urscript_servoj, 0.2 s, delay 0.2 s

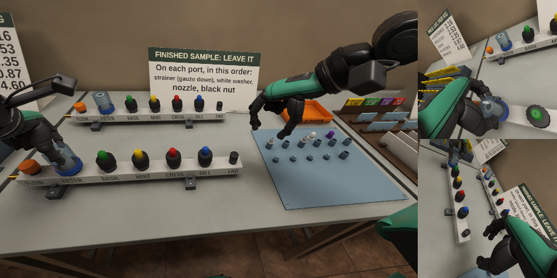R joints 74 103 -46 137 106 -63 4, 371 -260 175, 0 0 -100, 82 57 0, 42, tips 15 18 124, 24 75 125, 6 75 125, -10 40 66, -21 39 59. L joints 138 57 -124 127 69 -77 92, 483 204 116, -1 -1 -100, -93 -37 1, 40, tips 16 -20 124, 25 -75 125, 5 -74 124, -10 -40 59, -21 -40 53. Torso joints 219. Base. Head -19 36. Camera 150 -29 407, 67 -26 -69, -32 -95 5
servoj([1.2981, 1.7906, -0.8000, 2.3980, 1.8559, -1.0924, 0.0693]) # right
rq_move(143) # right
set_thumb([0.015, 0.018, 0.124]) # right
set_index([0.024, 0.075, 0.125]) # right
set_middle([0.006, 0.075, 0.125]) # right
set_ring([-0.010, 0.040, 0.066]) # right
set_little([-0.021, 0.039, 0.059]) # right
servoj([2.4033, 1.0000, -2.1580, 2.2114, 1.2076, -1.3366, 1.6060]) # left
rq_move(149) # left
set_thumb([0.016, -0.020, 0.124]) # left
set_index([0.025, -0.075, 0.125]) # left
set_middle([0.005, -0.074, 0.124]) # left
set_ring([-0.010, -0.040, 0.059]) # left
set_little([-0.021, -0.040, 0.053]) # left
set_torso([0.219])
set_base([0.000, 0.000, 0.0000])
set_head([-0.3304, 0.6198])

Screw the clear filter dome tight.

servoj([1.2984, 1.7948, -0.8021, 2.3994, 1.8574, -1.0896, 0.0664]) # right
rq_move(142) # right
set_little([-0.021, 0.039, 0.060]) # right
servoj([2.3698, 1.2525, -2.1376, 2.1625, 1.4639, -0.9169, 0.5239]) # left
rq_move(189) # left
set_thumb([0.019, -0.064, 0.106]) # left
set_index([0.022, -0.051, 0.118]) # left
set_middle([0.005, -0.053, 0.117]) # left
set_ring([-0.010, -0.041, 0.057]) # left
set_little([-0.021, -0.041, 0.052]) # left
set_base([0.000, 0.000, -0.0003])
